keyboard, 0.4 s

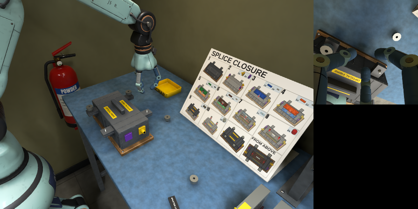R -56 432 695, 0 100 0, 61 0 -80, 34, tips 0 -26 147, 21 13 146, -22 12 147. Base. Camera 581, -1 60 80, 100 2 0

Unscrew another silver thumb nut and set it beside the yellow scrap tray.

> a53 w22 e47
